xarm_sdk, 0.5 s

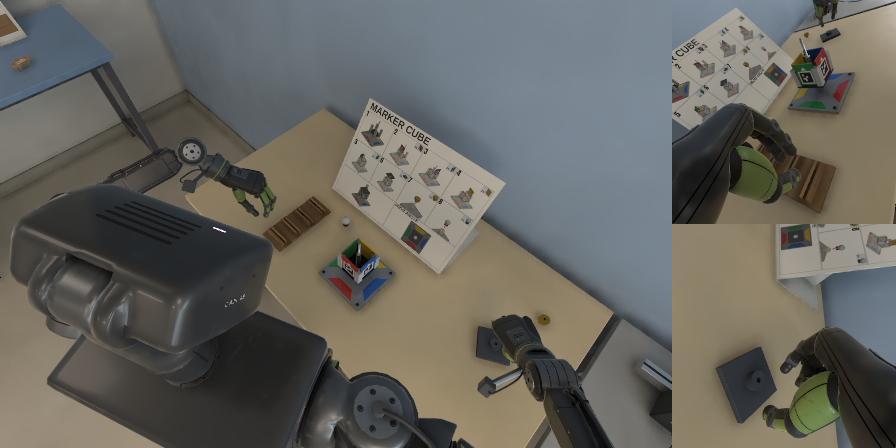R 340 -464 65, 19 -27 -94, 82 58 -1, 26, tips 15 18 125, 15 75 125, 6 44 74, -10 40 66, -21 39 60. L 421 196 131, -13 -26 -96, -35 91 -20, 13, tips 15 -33 124, 23 -61 126, 6 -61 125, -10 -40 66, -21 -39 60. Base. Camera -8 -198 907, 50 21 -84, 37 -93 -1
right.set_servo_cartesian([340.1, -463.9, 64.7, -179.6, 19.3, 125.4])
right.set_gripper_position(232)
right.move_thumb(15.1, 18.1, 124.5)
right.move_index(15.2, 75.0, 125.4)
right.move_middle(6.4, 43.6, 74.2)
right.move_ring(-9.9, 40.0, 66.5)
right.move_little(-21.4, 39.4, 59.6)
left.set_servo_cartesian([420.9, 196.4, 130.9, -168.1, -12.0, -161.4])
left.set_gripper_position(116)
left.move_thumb(15.4, -32.7, 124.3)
left.move_index(23.4, -60.9, 125.5)
left.move_middle(6.2, -60.8, 125.1)
left.move_ring(-9.8, -40.0, 65.8)
left.move_little(-21.5, -38.9, 59.7)
base.move(0.0, 0.0, 0.0)

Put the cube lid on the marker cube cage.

right.set_servo_cartesian([345.8, -453.7, 30.8, -179.6, 19.3, 125.4])
right.move_thumb(15.3, 18.8, 124.5)
right.move_index(15.0, 74.8, 125.3)
right.move_middle(6.4, 43.5, 73.5)
right.move_ring(-10.0, 40.0, 66.5)
right.move_little(-21.2, 39.5, 59.6)
left.set_servo_cartesian([420.8, 196.5, 130.8, -168.1, -12.0, -161.4])
left.set_gripper_position(119)
left.move_thumb(15.3, -32.8, 124.3)
left.move_index(23.4, -61.5, 125.5)
left.move_middle(6.0, -61.4, 125.1)
left.move_ring(-9.9, -40.2, 65.4)
left.move_little(-21.1, -38.8, 59.5)
base.move(0.1, 0.1, 0.0)
